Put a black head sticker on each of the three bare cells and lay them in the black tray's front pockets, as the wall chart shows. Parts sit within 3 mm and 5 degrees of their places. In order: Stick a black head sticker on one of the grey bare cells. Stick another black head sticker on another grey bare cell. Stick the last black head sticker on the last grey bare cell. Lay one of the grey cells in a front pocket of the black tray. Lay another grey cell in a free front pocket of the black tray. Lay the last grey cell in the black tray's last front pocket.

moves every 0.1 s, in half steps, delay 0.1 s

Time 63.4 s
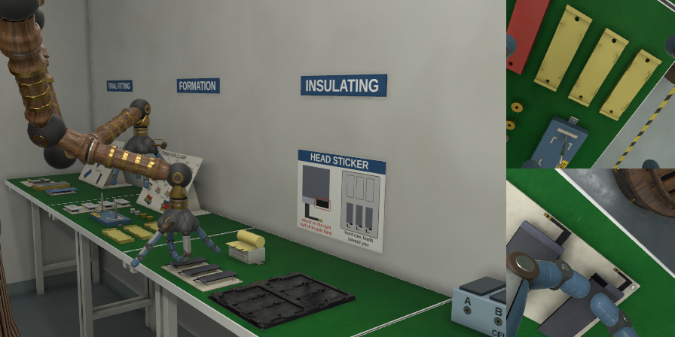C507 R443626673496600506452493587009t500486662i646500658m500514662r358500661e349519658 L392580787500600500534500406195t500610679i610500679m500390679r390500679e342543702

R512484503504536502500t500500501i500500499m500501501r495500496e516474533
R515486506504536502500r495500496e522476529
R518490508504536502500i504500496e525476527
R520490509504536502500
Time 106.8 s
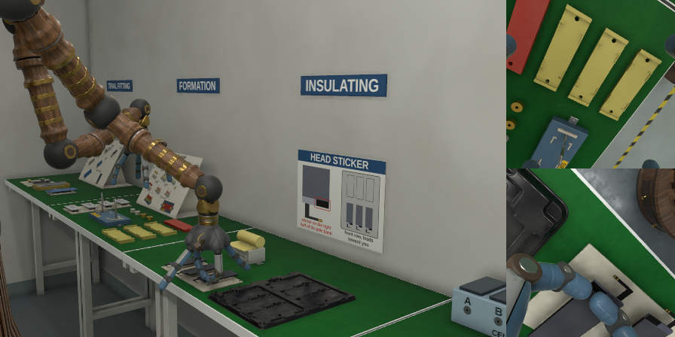C507 R469631639497600505442495582005t500488662i646500657m500512662r357500660e388507666 L392580787500600500534500406195t500610679i610500679m500390679r390500679e342543702

R498504499t500498502m500501502
hold
Rt500498503
Rt500498503m500502503
R498502499
R498500499t500497503m500503503
R499496497
R501494498
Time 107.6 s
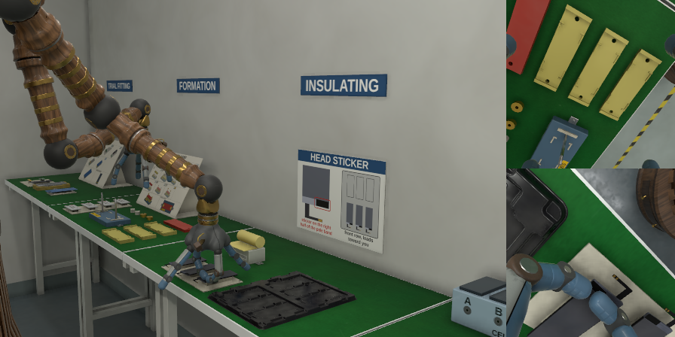C507 R469630639497600505442494582006t500487663i646500657m500512663r357500660e388506667 L392580787500600500534500406195t500610679i610500679m500390679r390500679e342543702

hold
Rt500501499m500500499
Rm500499498
hold
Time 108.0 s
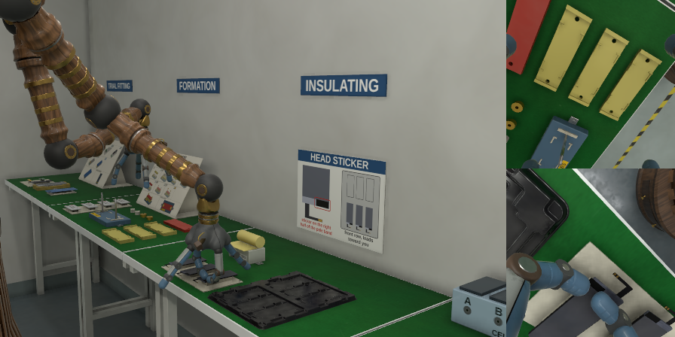C507 R470630639497600505442494582009t500486664i646500657m500514664r357500660e388506667 L392580788500600500534500406195t500610679i610500679m500390679r390500679e342543702

Rt500501499
hold
hold
hold
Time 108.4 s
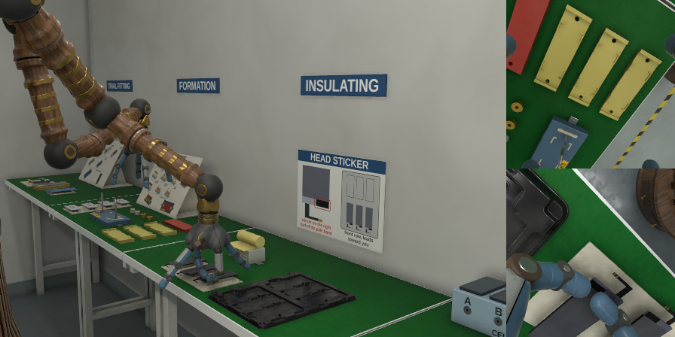C507 R470630639497600505442494582007t500487663i646500657m500514663r357500660e388506667 L392580788500600500534500406195t500610679i610500679m500390679r390500679e342543702

hold
hold
hold
hold
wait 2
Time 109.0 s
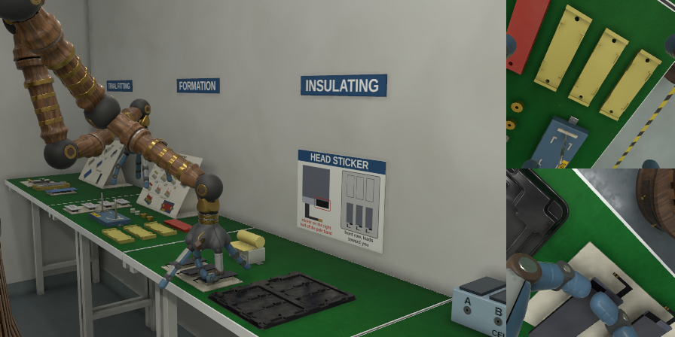C507 R470630639497600505442494582007t500487663i646500657m500514663r357500660e388506667 L392580788500600500534500406195t500610679i610500679m500390679r390500679e342543702

hold
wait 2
R500498500
R501498503500502500500
R499498508
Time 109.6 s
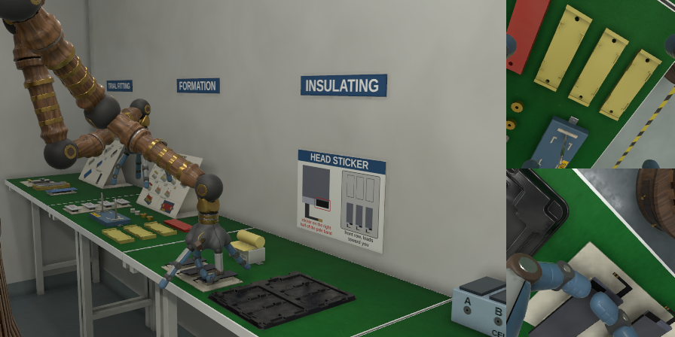C507 R470630639497600505442494582007t500487663i646500657m500514663r357500660e388506667 L392580787500600500534500406195t500610679i610500679m500390679r390500679e342543702

R494498508
R489500500502500501500
R489500491e494510493
R494498489504500502500e493516486
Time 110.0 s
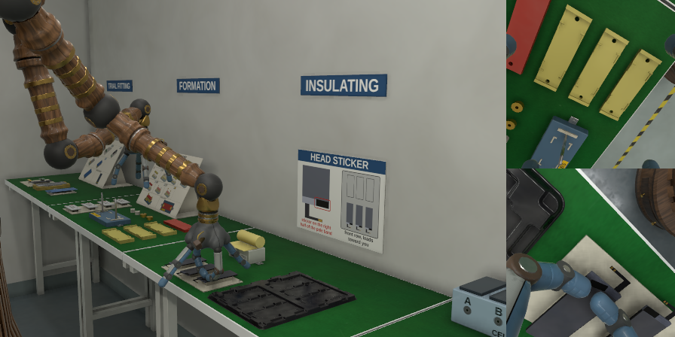C507 R469630640497600505443494582007t500487663i646500657m500514663r357500660e386507667 L392580788500600500534500406195t500610679i610500679m500390679r390500679e342543702

R500498489e498518484
R506500492
R504500495
R503498499
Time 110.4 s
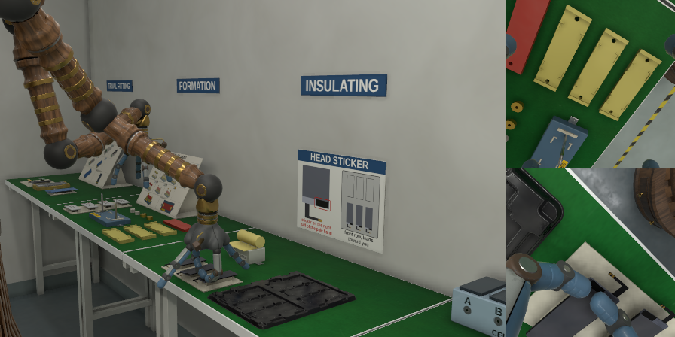C507 R469630639496600506443492582007t500487663i646500657m500514663r357500660e386509665 L392580787500600500534500406195t500610679i610500679m500390679r390500679e342543702

hold
hold
hold
hold
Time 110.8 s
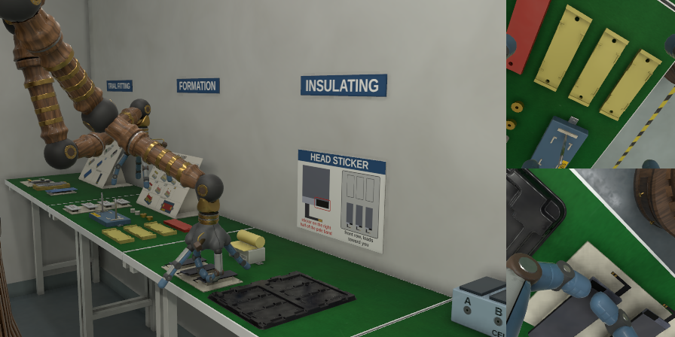C507 R469630639496600506443492582007t500487663i646500657m500514663r357500660e386509665 L392580788500600500534500406195t500610679i610500679m500390679r390500679e342543702

hold
hold
hold
R499500497
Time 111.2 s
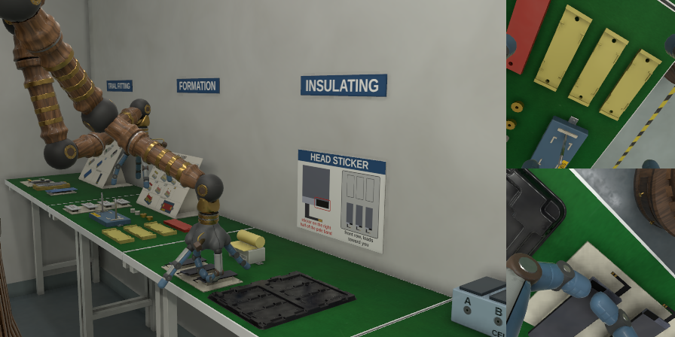C507 R469630639496600506443492582007t500487663i646500657m500514663r357500660e386509665 L392580787500600500534500406195t500610679i610500679m500390679r390500679e342543702

R500502496
R500504496
hold
R498502499
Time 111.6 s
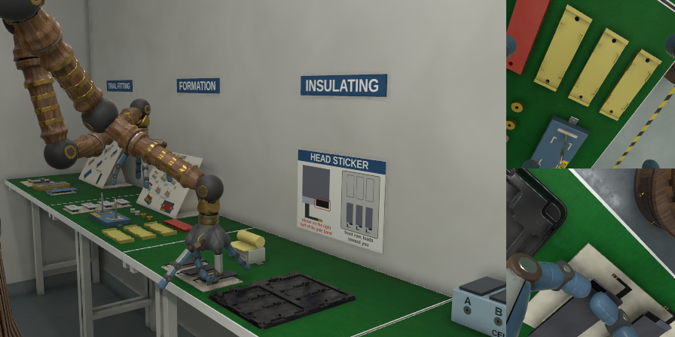C507 R469631638496600506443492582007t500487663i646500657m500514663r357500660e386509664 L392580787500600500534500406195t500610679i610500679m500390679r390500679e342543702

R498504499
R498504499
R498506499m500500501
hold
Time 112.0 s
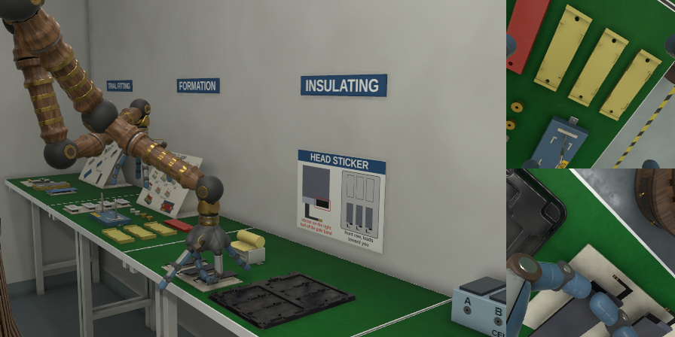C507 R469631639496600506443493582006t500487662i646500657m500513661r357500660e386510664 L392580787500600500534500406195t500610679i610500679m500390679r390500679e342543702

hold
Rm500501503
Rm500502503
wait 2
R499504497t500495501m499508504
R501504494t500494501m499509504
Rm499510504
R501502494t500498500m499510505
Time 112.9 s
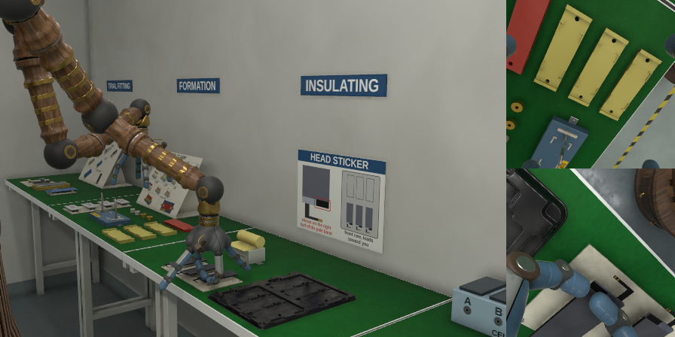C507 R470631638496600506443492582012t500482663i646500657m500514661r357500660e387510664 L392580788500600500534500406195t500610679i610500679m500390679r390500679e342543702

R500496496t500501500m500509506
R499490497m500509506
R498484499t500501500
R498480499
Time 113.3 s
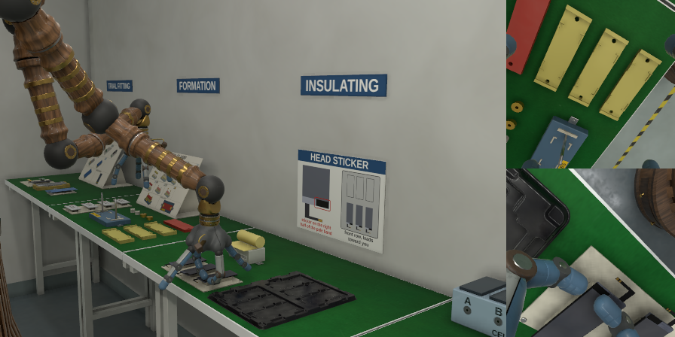C507 R470630638496600507443492582020t500482663i646500657m500522666r357500660e386509664 L392580787500600500534500406195t500610679i610500679m500390679r390500679e342543702

R499486497m500496498
Rm500494497
hold
Rm500496498
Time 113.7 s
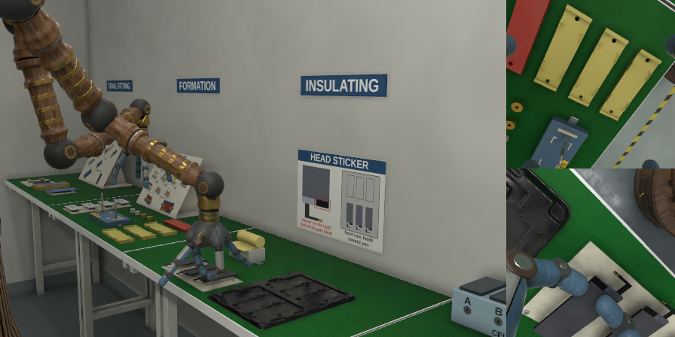C507 R470628638496600506443492582018t500483663i646500657m500520664r357500660e386509665 L392580788500600500534500406195t500610679i610500679m500390679r390500679e342543702

R498498499t500497500m500501499
R498498504t500492500m500507499
R500498509499500497500t500487500m500513500
R501498512498500495500t500486501m500515501
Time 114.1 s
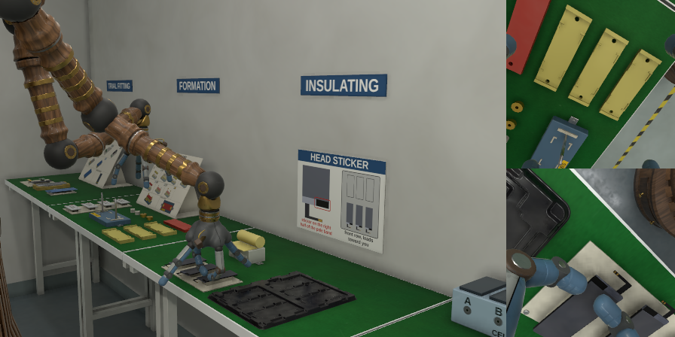C507 R470628639496600506443493582024t500478663i646500657m500521663r357500660e385509665 L392580787500600500534500406195t500610679i610500679m500390679r390500679e342543702

R501498512e498494505
R501498512500500496500e499492506
R501498512498500495500t500499500m500502500
R500498511
